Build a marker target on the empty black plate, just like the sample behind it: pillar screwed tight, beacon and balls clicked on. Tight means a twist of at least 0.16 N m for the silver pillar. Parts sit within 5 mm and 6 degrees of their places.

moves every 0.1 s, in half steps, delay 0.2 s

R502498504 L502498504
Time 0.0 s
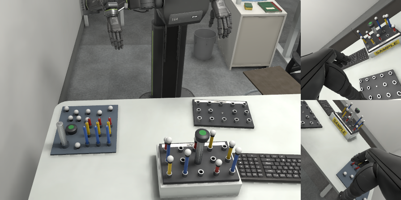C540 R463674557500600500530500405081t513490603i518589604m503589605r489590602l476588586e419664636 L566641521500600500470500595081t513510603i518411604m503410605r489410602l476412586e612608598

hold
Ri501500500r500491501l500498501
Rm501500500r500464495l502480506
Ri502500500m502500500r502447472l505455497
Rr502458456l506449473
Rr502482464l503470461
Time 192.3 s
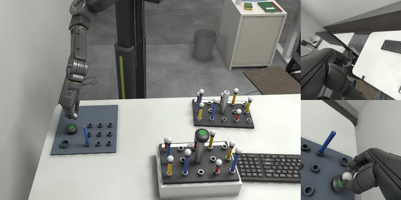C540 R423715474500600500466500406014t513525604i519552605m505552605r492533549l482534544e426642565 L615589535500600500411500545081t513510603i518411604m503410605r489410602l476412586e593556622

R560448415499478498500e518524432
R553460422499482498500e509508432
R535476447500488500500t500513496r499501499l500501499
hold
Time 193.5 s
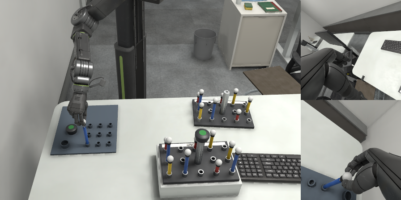C540 R436705455500600500480500402014t513525604i519552605m505552605r491535547l482536543e429646551 L616589535500600500411500545081t513510603i518411604m503410605r489410602l476412586e593556622

R499516503
R499514503
R499510503
R499504503
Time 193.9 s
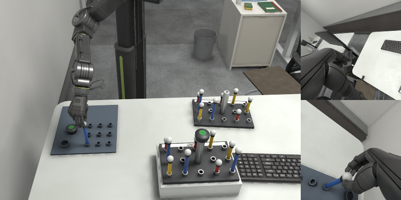C540 R436708455500600500480500402014t513525604i519552605m505552605r491535547l482536543e430647551 L616589535500600500411500545081t513510603i518411604m503410605r489410602l476412586e593556622

R499494503
R499480503
R499456503
R499436503e488484507
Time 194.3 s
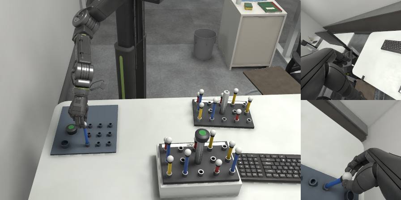C540 R436708455500600500480500402014t513525604i519551605m505552605r491535547l482536543e430647551 L616589536500600500411500545081t513510603i518411604m503410605r489410602l476412586e593556622

R500446504e492490507
R500466504
hold
hold
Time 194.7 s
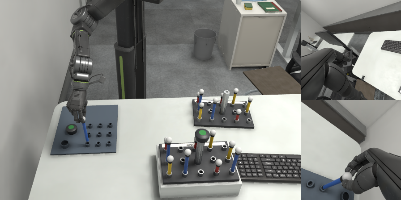C540 R436700455500600500480500402014t513525604i519551605m505552605r491535547l482536543e428645552 L616589535500600500411500545081t513510603i518411604m503410605r489410602l476412586e593556622

hold
hold
hold
R503494503500498500500
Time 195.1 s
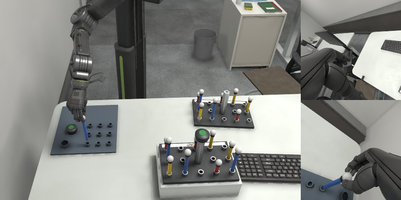C540 R436699455500600500480500402014t513525604i519551605m505552605r491535547l482536543e428645552 L615589535500600500411500545081t513510603i518411604m503410605r489410602l476412586e593556622

R524476501500492500500e501502497
R551454499500484500500e509510496
R587444497500474500500e511512489
R615444496500470500500e511508478
R634452499500466500500
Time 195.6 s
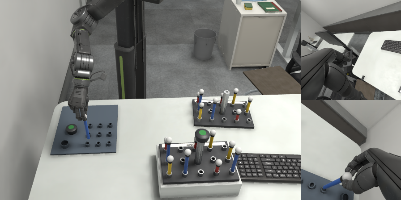C540 R440695455500600500485500401014t513525604i519551605m505552605r491535547l482536543e429646552 L615589535500600500411500545081t513510603i518411604m503410605r489410602l476412586e593556622

R641458501499466498500
R644464504499464498500
R647468505499464498500
R647470507500464500500e513494436
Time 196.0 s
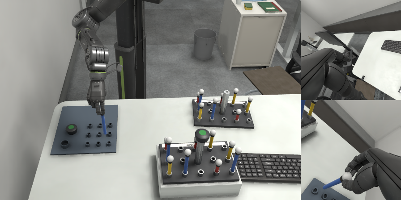C540 R458689455499600500501500400014t512525604i519551605m505552605r491535547l482536543e430647548 L616589535500600500411500545081t513510603i518411604m503410605r489410602l476412586e593556622

R649472510500464500500e515490427
R648476513500464500500e521490424
R648478517499464498500e532496424
R646480518499464498500
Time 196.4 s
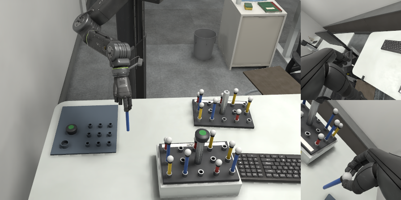C540 R482684455499600499521500402014t512525604i519551605m505552605r491535547l482536543e433647539 L616589535500600500411500545081t513510603i518411604m503410605r489410602l476412586e593556622

R647480522499464498500
R648482524499464498500
R647484526502464499500
R646486529502464499500
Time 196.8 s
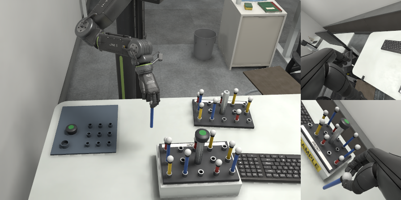C540 R506681457499600499540499408014t512525604i519551605m505552605r491535547l482536543e439646527 L616589535500600500411500545081t513510603i518411604m503410605r489410602l476412586e593556622

R645488532499464498500
R645488533499464498500
R645490538499464498500
R644492541499464498500
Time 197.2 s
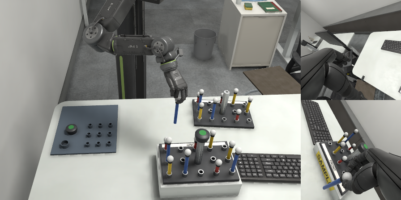C540 R530679461499600499557500418014t512525604i519551605m505552605r491535547l482536543e449646513 L616589535500600500411500545081t513510603i518411604m503410605r489410602l476412586e593556622

R643494543499464498500
R644496545501464497500
R643498548501464497500
R642502550499464498500
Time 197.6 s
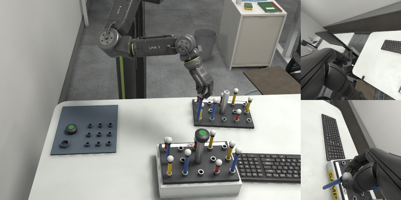C540 R553678467499600499572500431014t512525604i519551605m505552605r491535547l482536543e465646504 L616589535500600500411500545081t513510603i518411604m503410605r489410602l476412586e593556622

R643504554499464498500
R642508557498464496500
R641512559498464496500
R638520562498464496500
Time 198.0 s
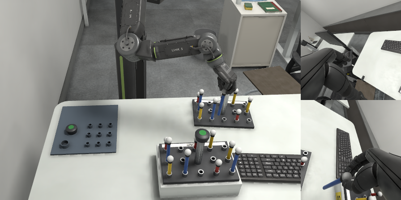C540 R576679474499600499584500446014t512525604i519551605m505552605r491535547l482536543e484650502 L616589535500600500411500545081t513510603i518411604m503410605r489410602l476412586e593556622

R633530562499464498500
R625548561499464498500
R610566557499466498500
R575586541499474498500
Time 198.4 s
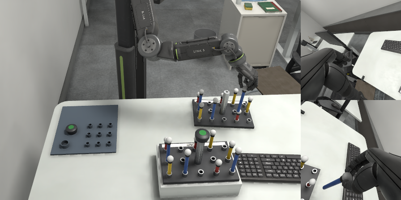C540 R598682483500600499593500464014t512525604i519551605m505552605r491535547l482536543e504651505 L616589535500600500411500545081t513510603i518411604m503410605r489410602l476412586e593556622

R540592525498484496500
R515572511498492496500
hold
hold
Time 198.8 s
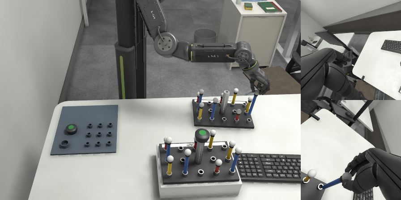C540 R613695490500600499598500479014t512525604i519551605m505552605r491535547l482536543e517652511 L616589535500600500411500545081t513510603i518411604m503410605r489410602l476412586e593556622

Rt499510497i500496498m500494498r500501499
Rt499508498i500497499m500495499
hold
Rt501508498
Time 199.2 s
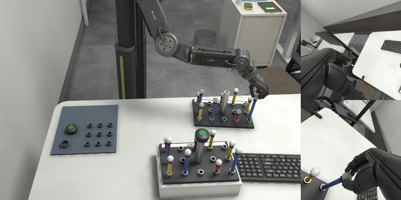C540 R613700490501600499598499480014t511525604i520551605m505552605r491536547l482536543e517653513 L616589535500600500411500545081t513510603i518411604m503410605r489410602l476412586e593556622

Rm500494497
hold
hold
hold
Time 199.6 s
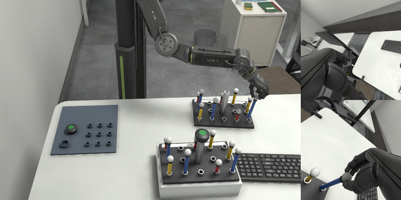C540 R613700490501600499598499480014t511525604i520551605m506552606r491536547l482536543e517653513 L616589535500600500411500545081t513510603i518411604m503410605r489410602l476412586e593556622

R501500497
R504502490
R504504490
R502506495t502508498
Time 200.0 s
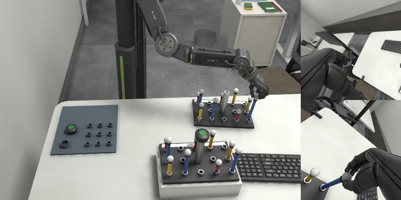C540 R613700490501600499598499480014t511525604i520551605m506552605r491536547l482536543e518653513 L616589535500600500411500545081t513510603i518411604m503410605r489410602l476412586e593556622

R498514501
R499518503
R497516503
hold
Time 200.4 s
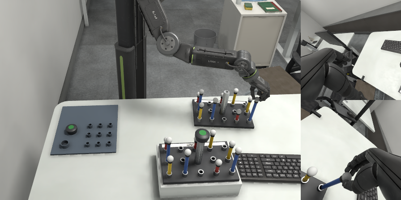C540 R614702489501600499598499480014t512525604i520551605m506552605r491536547l482536543e519652513 L616589535500600500411500545081t513510603i518411604m503410605r489410602l476412586e593556622

Rt502511497i499496499m499494498
Rt502513497i499495499
Rm499493498
hold
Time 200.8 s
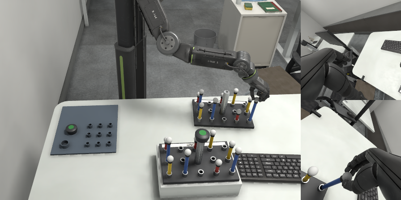C540 R614702489502600498598498480014t512525604i520551605m505551605r491536547l482536543e519652513 L615588536500600500411500545081t513510603i518411604m503410605r489410602l476412586e593556622

R497510503t502512496
R496506502
R496500502
R498492501
R499490503
hold
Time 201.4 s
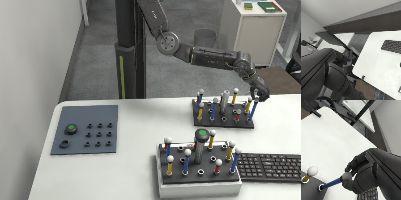C540 R614702489502600498598498480013t512525604i520551605m504551605r491536547l482536543e519652513 L615589536500600500411500545081t513510603i518411604m503410605r489410602l476412586e593556622

R497492503t501508498i500496498m501496498
hold
hold
Ri499497499
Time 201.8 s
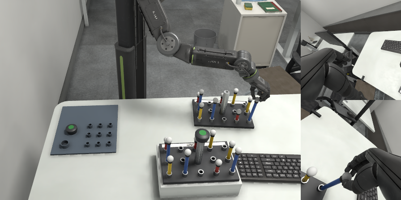C540 R614701489501600499598499480013t513525604i520551605m505551605r491536547l482536543e519652513 L616589535500600500411500545081t513510603i518411604m503410605r489410602l476412586e593556622

hold
hold
hold
R497496503
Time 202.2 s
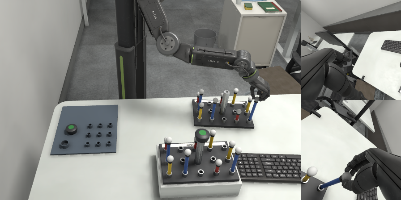C540 R614701489501600499598499480014t513525604i520551605m506552605r491536547l482536543e519652513 L616589535500600500411500545081t513510603i518411604m503410605r489410602l476412586e593556622

R494496502
R494498502
R497502503
R497512503
R499518503
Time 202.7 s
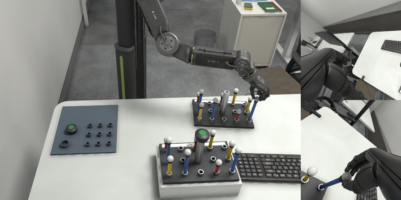C540 R614701489501600498598499480014t513525604i520551605m506552605r491536547l482536543e518652513 L616589535500600500411500545081t513510603i518411604m503410605r489410602l476412586e593556622

R499516503
hold
hold
hold
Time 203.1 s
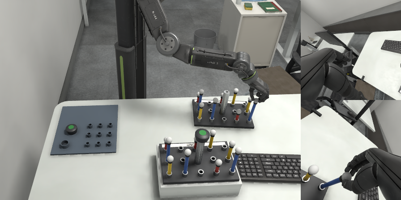C540 R614704489501600499598499480014t513525604i520551605m506552605r491536547l482536543e519653513 L616589535500600500411500545081t513510603i518411604m503410605r489410602l476412586e593556622

hold
R496508512494500500500
R497516519487500499500t501506499
R497516519t500502500i500499500m500499500
Rt500499500i500501500m500501500
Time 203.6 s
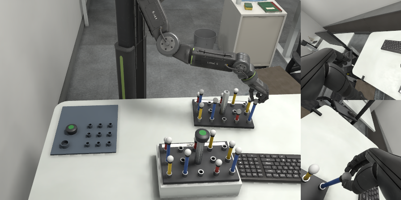C540 R614704489501600498598499480014t513525604i520551605m506552605r491536547l482536543e519653514 L616589535500600500411500545081t513510603i518411604m503410605r489410602l476412586e593556622

Ri500502500m500502500
Rt500498500i500502500m500502500
Rt500498500i500503500m500503500
Rt500494500i500506500m500507500r500499501l500499501
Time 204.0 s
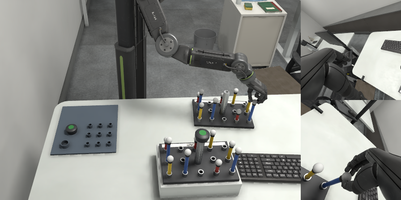C540 R613706491502600493598497480017t513523604i520552605m506553605r491536547l482536543e518655515 L616589535500600500411500545081t513510603i518411604m503410605r489410602l476412586e593556622

Rt500494500i500507500m500508500r500497503l501497502
Ri500506500r500500504l501497504
Rr500500503l500499504
Rr500500505l500500503
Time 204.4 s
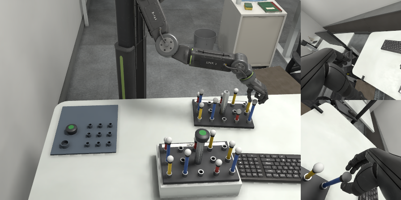C540 R613707491501600493598497480028t512518604i520558605m506560605r492534548l482534543e518655515 L616589535500600500411500545081t513510603i518411604m503410605r489410602l476412586e593556622

R499496503
Rr500500504l500500501
Rr500500502l500500501
R499494503l500500501
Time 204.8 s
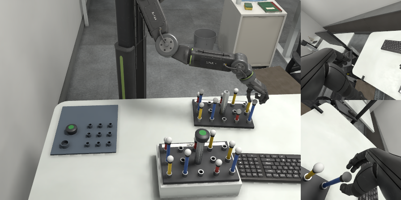C540 R613707491501600493598497480033t512516604i520562605m506562606r492534554l482533548e518655515 L616589535500600500411500545081t513510603i518411604m503410605r489410602l476412586e593556622

R499488503l501500501
R499478503l501500501
R494452502
R487432499l500500501
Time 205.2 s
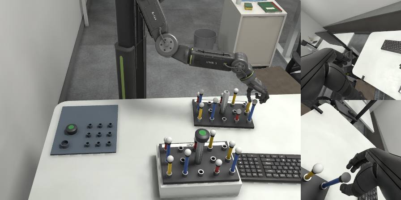C540 R614706491502600493598497480033t512516604i520562605m506562606r492534555l482533549e518655515 L616589535500600500411500545081t513510603i518411604m503410605r489410602l476412586e593556622

R449442486500504500500
R407470473500506500500t500497501i500504501m500503500
R373496463500508500500t500491501i500509501m500509500
R359510461503510501500t500486500i500514500m500514500
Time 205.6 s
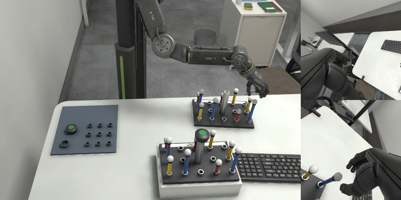C540 R610697489502600493598497479033t512516604i520562605m506563606r492534555l482533550e514654512 L616589535500600500411500545081t513510603i518411604m503410605r489410602l476412586e593556622

R353516463503512501500t500488500i500512500m500512500
R354520465503512501500
R355520467501514502500
R353522469501514502500
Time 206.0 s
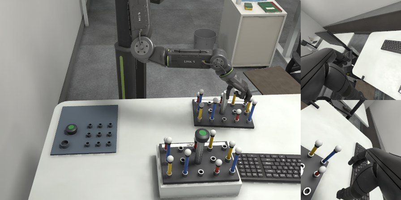C540 R587699483502600493596497474062t512502605i520577606m506577606r492534555l482533550e494655507 L615589535500600500411500545081t513510603i518411604m503410605r489410602l476412586e593556622

R352522470503516501500
R350522473503518501500
R351522474503518501500
R350522477501520502500
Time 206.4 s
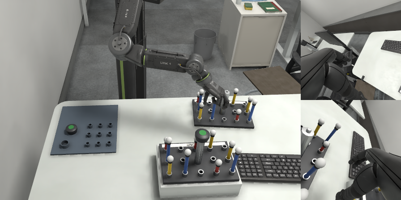C540 R564702478501600494594497466065t512501605i520578606m506578606r492534555l482533550e472651506 L616589535500600500411500545081t513510603i518411604m503410605r489410602l476412586e593556622

R351524479501520502500
R350524481501522502500
R351524483501522502500
R349524484501524502500
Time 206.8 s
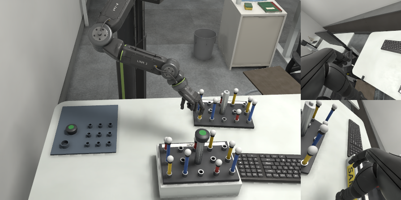C540 R540706474500600495590497456065t512501605i520578606m506578606r492534555l482533550e453642508 L616589535500600500411500545081t513510603i518411604m503410605r489410602l476412586e593556622

R348524487501524502500
R347524489501526502500
R347526491501528502500
R346526494501528502500
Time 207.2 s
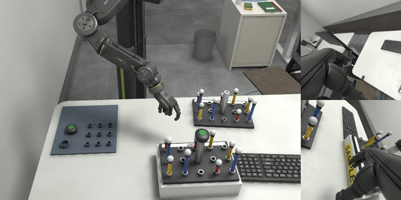C540 R517710471500600496583498445065t512501605i520578606m506578606r492534555l482533550e438635515 L616589535500600500411500545081t513510603i518411604m503410605r489410602l476412586e593556622

R347526496500530500500
R346526498500530500500
R347526502500532500500
R348524504501532502500e467482557
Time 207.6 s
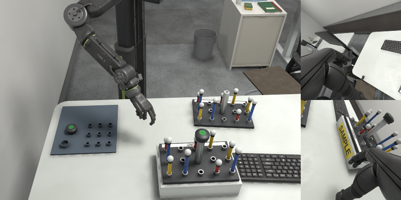C540 R493714470500600497574499433065t512501605i520578606m506578606r492534555l482533550e428630524 L616589535500600500411500545081t513510603i518411604m503410605r489410602l476412586e593556622

R349524506501534502500e473502567
R350526507501534502500e478512574
R349526512500536500500e484518571
R350526514500536500500e490520565
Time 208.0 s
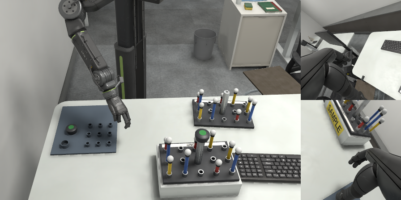C540 R465719470499600499559499419065t512501605i520578606m506578606r492534555l482533550e421627536 L616589535500600500411500545081t513510603i518411604m503410605r489410602l476412586e593556622

R351526516500538500500e498532570
R351526516500538500500e512554577
R352528519500540500500e526574580
R356530522500540500500e539582568
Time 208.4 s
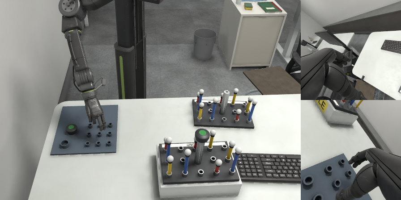C540 R444723472499600499543500410065t512501605i520578606m506578606r492534555l482533550e420629544 L615589535500600500411500545081t513510603i518411604m503410605r489410602l476412586e593556622

R366534527502538499500
R385534525502534499500
R421526519500524500500
hold
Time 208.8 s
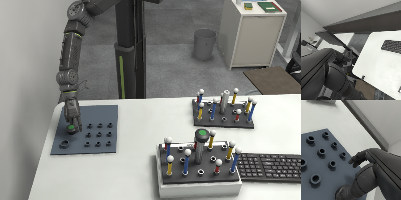C540 R422728474500600500523500403065t512501605i520578606m506578606r492534555l482533550e425640556 L616589536500600500411500545081t513510603i518411604m503410605r489410602l476412586e593556622

hold
hold
hold
hold
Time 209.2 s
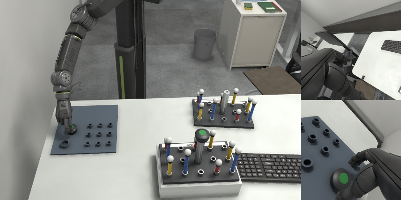C540 R414730476500600500515500401065t512501605i520578606m506578606r492534555l482533550e427644557 L615589535500600500411500545081t513510603i518411604m503410605r489410602l476412586e593556622

hold
hold
R500498500
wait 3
R501518502
R501536502i500499500m500498500
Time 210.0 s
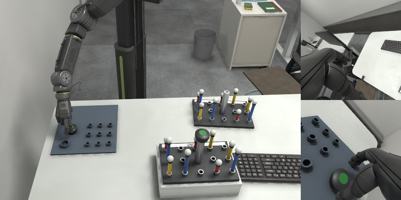C540 R414730476500600500515500401065t512501605i520578606m506578606r492534555l482533550e427644556 L615589535500600500411500545081t513510603i518411604m503410605r489410602l476412586e593556622

R502538504502500499500t500506500i500493500m500492500
R501528502t500510500i500490500m500488500
Ri500490500m500488500
R499506503500500500500t500509500i500496500m500495500
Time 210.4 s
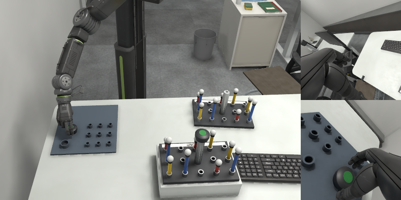C540 R414736476500600500515500401053t512506605i520571606m506571606r492534555l482533550e431648554 L616589535500600500411500545081t513510603i518411604m503410605r489410602l476412586e593556622

Rt500496500i500495500m500499500
Rt500502500i499497500m500497499
Rt501511499i499494499m499492498r500500498l500500498
R501498502t502521496i499492498m499490497l501500498
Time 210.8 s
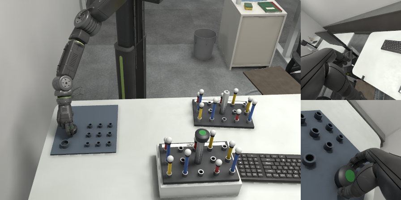C540 R414736476500600500515500401047t512507605i520566606m506567606r492534555l482533550e431649554 L616589536500600500411500545081t513510603i518411604m503410605r489410602l476412586e593556622

R501490502t501522496i499492498r500500497
R501478502t501523496i499489498m500488497l501500498
R499462503t501522496r500500498
R499452503m500487497r500500498l500500498
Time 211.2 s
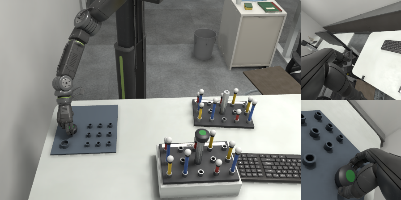C540 R415736476500600500515500401043t513510604i520565605m505565605r492534553l483533548e431649554 L615589535500600500411500545081t513510603i518411604m503410605r489410602l476412586e593556622

R499460503t501522496r500500498l500500498
R501474502
Rm500488497r500500498l500501498
hold
